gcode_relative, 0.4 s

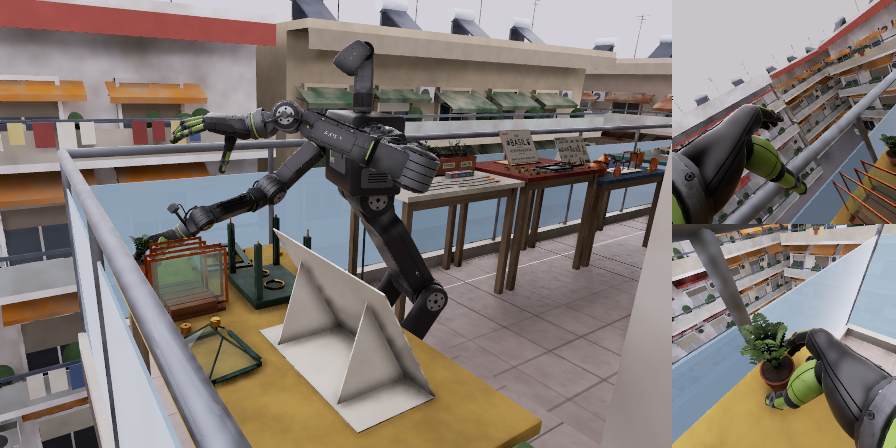R 703 -20 48, 52 43 -73, 63 -77 -1, 72, tips 15 3 125, 24 90 125, 6 90 125, -10 40 66, -22 39 60. L 535 331 441, 54 -31 -78, -78 16 -60, 96, tips 15 12 123, 21 -106 124, 4 -106 125, -13 -107 122, -28 -104 102. Base. Camera 574 1446 609, -30 -91 -29, -95 30 3

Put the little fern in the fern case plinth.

T1 G91 G1 X2.6 Y1.3 Z-3.1 A0.0 B0.0 C0.0 S69.4
T1 M100 (thumb) -0.1 4.6 0.0
T1 M100 (index) 0.0 -6.1 0.0
T1 M100 (middle) 0.0 -6.1 0.0
T2 G91 G1 X-0.3 Y-0.2 Z0.2
